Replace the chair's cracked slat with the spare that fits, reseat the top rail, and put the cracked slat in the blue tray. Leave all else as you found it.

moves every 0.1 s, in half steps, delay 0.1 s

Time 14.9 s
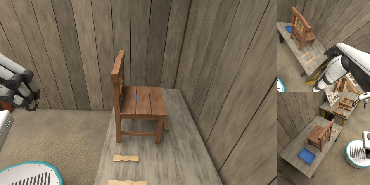C532 R422547311500600501592500540136t521485675i530648677m506649678r482650673l460647646e311492353

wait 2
Ri501500500m501500500r500485502l500497502
Ri503500500m502500500r501441491l502469509
Ri503500500m503500500r502417458l509424494
Rr503431425l510415454
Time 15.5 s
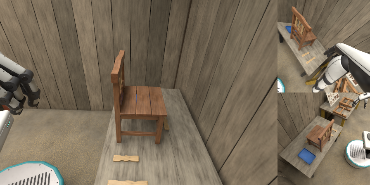C532 R422547311500600501592500540136t521485675i532648677m507649678r483606670l462625654e311492353

Rr502470436l506447436
Rl501486452
Rr501500492l500501482
Rr501500497l501500495
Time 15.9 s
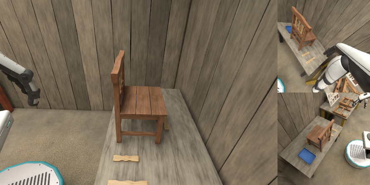C532 R422547311500600501592500540136t521484675i533648677m509649678r485557596l469554591e311492353

Rl501500497 B501502500
Rl501500497 B504506499
Rl501501498 B508511499
B512517498
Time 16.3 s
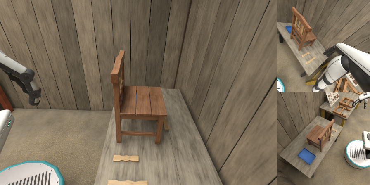C532 R423547312500600501592500540136t521484675i533648677m509649678r486557594l470554586e311492354

Rl500501499 B515523497
Rl500501499 B519529497
B522533497
B525537496
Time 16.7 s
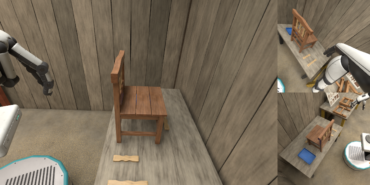C532 R425547324500600501592500539136t521484675i533648677m509649678r486557594l470555585e314491365

B528542495
B532547495
B534550495
B536554494
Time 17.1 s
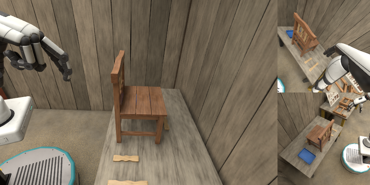C532 R429547345500600501593500538136t521484675i533648677m509649678r486557594l470555585e318491386

B537555493
B538556493
B540559494
B541560494
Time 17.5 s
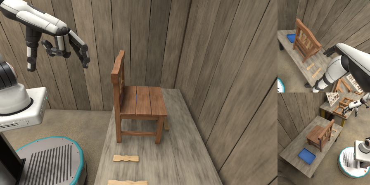C532 R435547371500600501593500536136t521484675i533648677m509649678r486557594l470555585e324492414

B541560493
B540559493
Ri501500500 B540560493
B539558494
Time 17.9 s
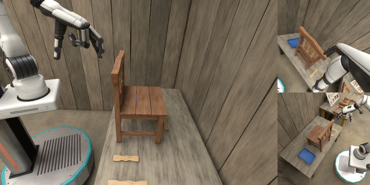C532 R441547400500600501594500534136t521484675i533648677m509649678r486557594l470555585e332491445

B538556494
B536553494
B535551494
B533548495
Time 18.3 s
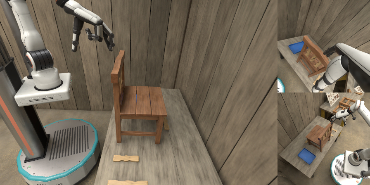C532 R448547426500600501595500532136t521484675i534648677m509649678r486557594l470555585e339492474

B530545495
B526540496
B524536496
B521531497
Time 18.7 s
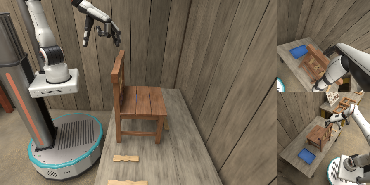C532 R453547447500600501595500531136t521484675i534648677m509649678r486557594l470555585e346492496

B517525497
B513520498
B510515498
B506509499
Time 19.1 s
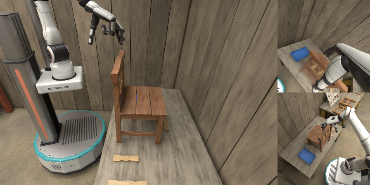C532 R456547458500600501595500530136t521484675i534648677m509649678r486557594l470555585e350492510

hold
hold
hold
hold
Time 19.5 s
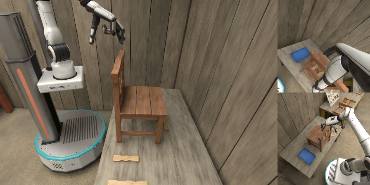C532 R457547459500600501595500530136t521484675i534648677m509649678r486557594l470555585e350492512

R501500498i500498501
R511500488500506500500t500506501i500491501m500494500
R526502474499512502500t500511502i500486501m500488500
R547506454499522502500t500512501i500488500m500488500
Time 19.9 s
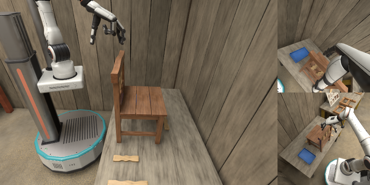C532 R458547457500600501596500527134t521488676i534641679m509645678r486557594l470555585e351491512

R565510435500530500500t500512500i500490499m500488500
R569518429500532497500t500510500i500489500m500488500
R565526435498530496500t500511500i500488500m500488500
R539530461496520495500t500511500i500487500m500488500
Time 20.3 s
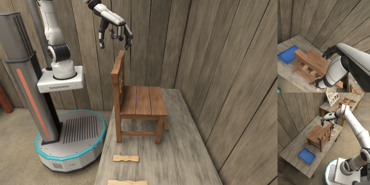C532 R472550444498600502600502506103t522503677i534626678m509629678r486557594l470555585e360490503

R515530486t500510500i500488500m500488500
R500520500t500510500i500488500m500488500
Rt500510500i500488500m500488500
R499500502498500499500t500510500i500488500m500488500
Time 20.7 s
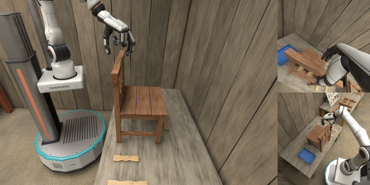C532 R475556440500600500600500500073t522517677i534609678m509613678r486557594l470555585e363490501

Rt500510500i500495500m500488500
R500500500t500510500i500495500m500495500
Rt500505500i500499500m500499500
Rt500506499i499494499m500496499r500500498l500500498
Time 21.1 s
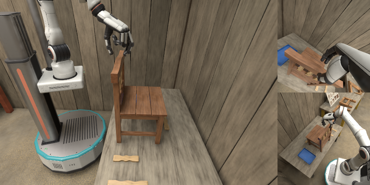C532 R475556440500600500600500500050t522529677i534600678m509601678r486557594l470555585e363490501

Rt500501500i500499500m500497500r499500500l500500499
Rt500503500i500499500m500499500
R499504502t501513498i500495499m500496499r500501498l500500498
R499520502502500501500t500502500i500501500m501500500r500500501l500500501
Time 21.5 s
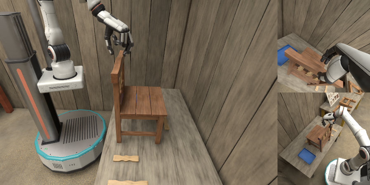C532 R475556440500600500600500500044t522533677i534598678m509599678r486557593l470555584e363490501

R502536501r500500501
R503548500t499495501m500502501
R499552502l501500500
R499550502500502500500
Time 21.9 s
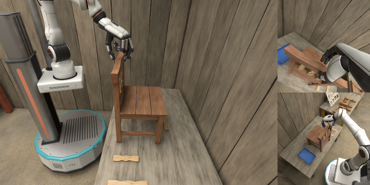C532 R476564440499600501600501500043t521535677i534598678m509599678r486557594l469555585e364490500

R500538500
R500518500
hold
hold
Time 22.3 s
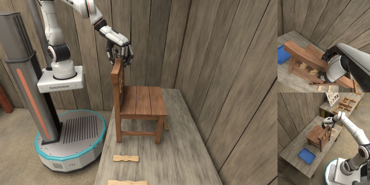C532 R476571440499600501600501500043t521534677i534599678m509599678r486557594l470555585e365490500

hold
hold
R499498502
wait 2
Rt500502500m500498500
Rt500505500i500496500m500495500
Rt500505500m500495500
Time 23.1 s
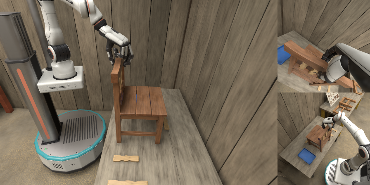C532 R476571441499600501600501499041t521535677i534598678m509598678r486557594l470555585e364490500

Rt500505500i500496500m500495500
Rt500504500i500496500m500495500
Rt500499500i500496500m500495500
Ri500495500m500494500
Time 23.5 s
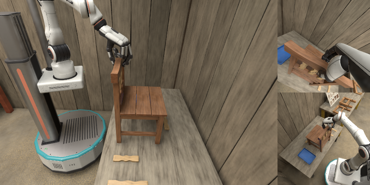C532 R476571441499600501600501499031t522540677i534593678m509591678r486557594l470555585e364490500

Ri500495500m500500499
Ri500495500
R497500500t500509498i499497499m500494498r500500499
Rt502521495i498492497m499488497r500500496l500501497
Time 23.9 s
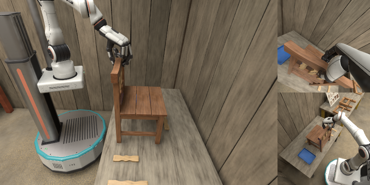C532 R476571441499600501600501499030t521538677i534589678m509590678r486557594l470555585e364490500

Rt503531490i498486495m499483494l501500496
Rt503532490i498485495m499483493r500500496l501501496
R497496500i498484495m499483493r500500496l501501496
R499490502r500500496
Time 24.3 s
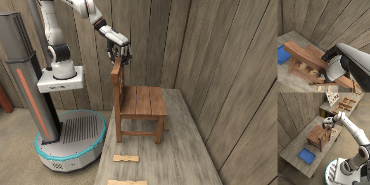C532 R476571441499600501600501500026t521541676i533588678m509589678r486557589l470556580e364490500

R500486500m499482493r500501496l500501497
R498484499r500501496l500501497
R497484500
R499484502r500501496l500501497
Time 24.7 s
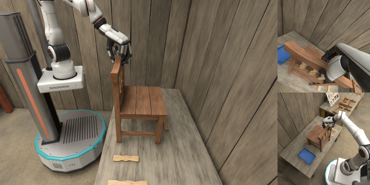C532 R476569440499600501600501500026t521541676i534588678m509588678r486558584l469558576e364490500

R499482502
R497484500
R497484500i498485495r499502498l500501498
R499486502
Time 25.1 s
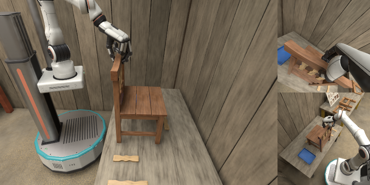C532 R476566441499600501600501500026t521541676i534588678m509588678r486558581l469559573e364490500

R499486502
R499484502
R499484502
R499484502
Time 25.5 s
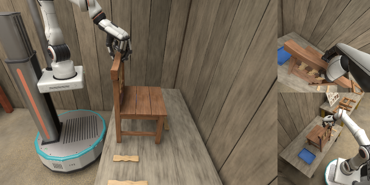C532 R476564440499600501600501500026t521541676i534588678m509588679r486560580l469560572e364490500

hold
R500494500
R500494500
hold
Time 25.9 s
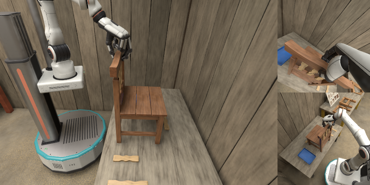C532 R476562440499600501600501500026t522541677i534588678m509588679r486560580l469560572e364490500

hold
R500486500
R503470500
R526464494
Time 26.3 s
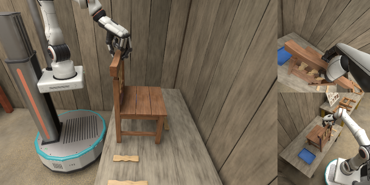C532 R476561440499600501600501500026t522541677i534588678m509588679r486560580l469560572e364490500

R558472487t502531489m499482491r500502499
R587506480497498500500
R604544477
R604572477
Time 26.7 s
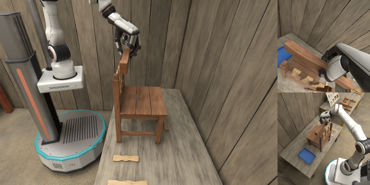C532 R490559437498600500600502500026t522541676i534588678m508588678r486561579l469560572e372490494

R604582477
R596586482498500496500
R591590485
R588594486
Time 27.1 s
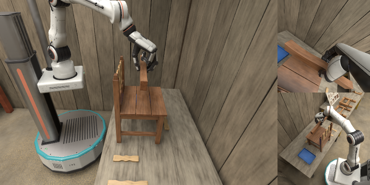C532 R512577432497600500600503501026t522541676i534588678m508588678r486562579l469560572e392496483

R586598485496500495500
R580600487
R571600489
R553592493497500493500
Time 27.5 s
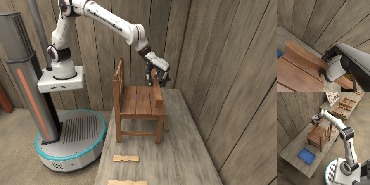C532 R530599429497600499600503501026t522541676i534588678m508588678r486562579l469560572e409507474

R531580497
R511558498
R501544498
R497524500
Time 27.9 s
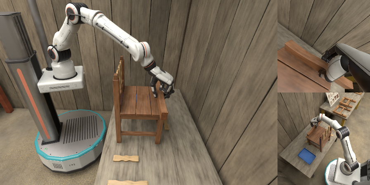C532 R537616428499600498600501501026t522541676i534588678m508588678r486562579l469560572e418515470

R497506500
hold
hold
Rt501531490i498486496
hold
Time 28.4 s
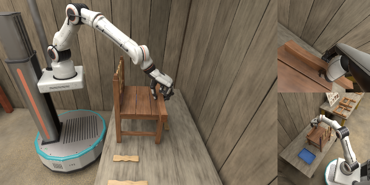C532 R537618428500600498600500501026t522541676i534588678m508587678r486562579l469560572e419516470

hold
R496494502
hold
hold
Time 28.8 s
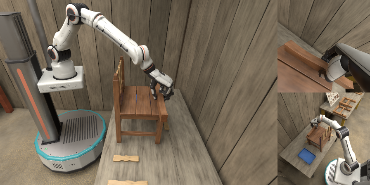C532 R536618428500600498600500501026t521541676i534588678m508587678r486562579l469560572e419516470

R497494500
hold
R497496500
R499500502
R499504502
R499504502
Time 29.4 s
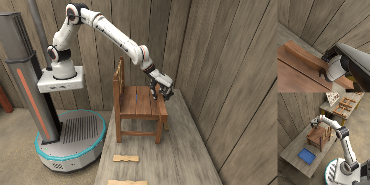C532 R536619428500600498600500501026t521541676i534588678m508587678r486562579l469560572e419516470

R497504500
R497504500
R497504500
R497504500
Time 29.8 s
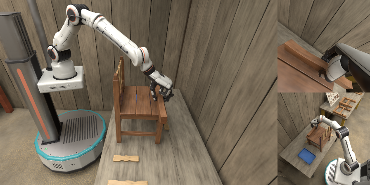C532 R536621428500600498600500501026t521541676i534588678m508587678r486562579l469560572e420517470

R497496500
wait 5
Rt500518495i499493497m500490495
Rt500502500i500499500m500499500
Rt500499500i500501500m500501500
R498498503t500499500i500501500m500501500
Rt500499500i500502500m500502500
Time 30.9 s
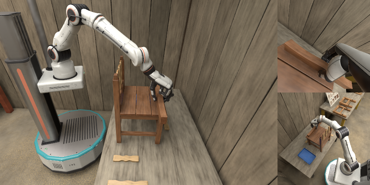C532 R536621428500600498600500501030t522538677i534589678m509589679r486562579l469560572e420517470

Rt500498500i500502500m500502500
R497498500t500496500i500506500m500506500r500499502l500499502
Rr500497509l501497508
Rt500500499i500503500r500498506l501498505
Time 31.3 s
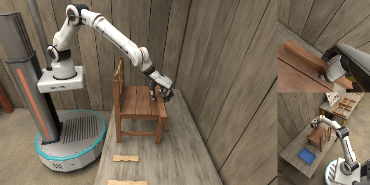C532 R536621428500600498600500501037t521535677i534594678m509594678r486561580l468559573e420517470

Rt500502500r500496506l501498508
R497488500m500500499r500497505l501499506
R499472502
R499448502t500501500r500500503
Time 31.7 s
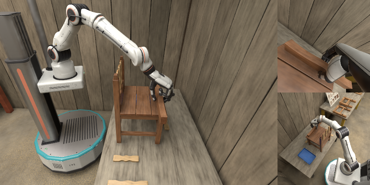C532 R536620428500600498600500501038t522536677i534596678m509596678r486556590l469556583e419516470

R496426502r500501502l501500501
R488406499491498499500r500501502
R473390493474494492500r500501502
R458384490458488487500
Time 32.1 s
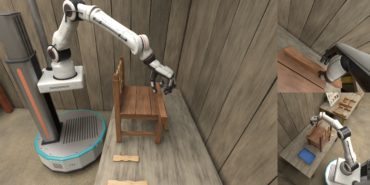C532 R535603427502600493600498502037t522537677i534595678m509596678r486557593l470556584e415512472

R443394487447484485500
R439408486440484485500
R434416486436482487500
R434426486435482489500
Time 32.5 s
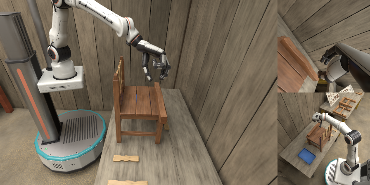C532 R524580422517588455598489516037t522537677i534595678m509596678r486557593l470556584e396497484

R434434486436482487500
R434438486433482487500
R438448484435484489500
R439456482436484490500
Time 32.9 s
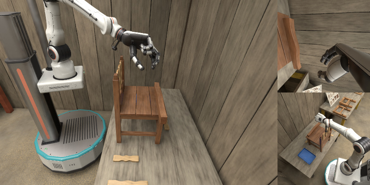C532 R512564417533554423594491534037t522537677i534595678m509596678r486557593l470556584e376491495

R441462483436486490500
R444466485439488489500
R448470488442490489500
R448474488445490488500
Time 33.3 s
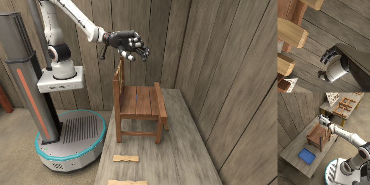C532 R500553414546511412589501546037t522537677i534595678m509596678r486557593l470556584e365490500

R445478488449490489500
R440482492452486488500
R439484496458482487500
R437494500464478489500
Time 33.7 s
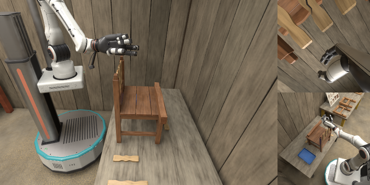C532 R488546413555476420584511554037t522537677i534595678m509596678r486557593l470556584e363490501

R433504505469472493500
R426516512475466497500
R420530520482462502500
R412548529489458505500
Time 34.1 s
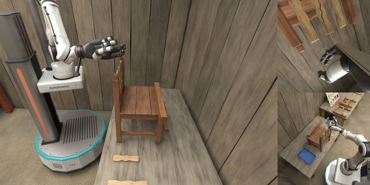C532 R474547417570459442569520569037t522537677i534595678m509596678r486557593l470556584e366490497

R408570538498454510500
R416586544509452516500
R435600545519454521500
R456612545528456527500
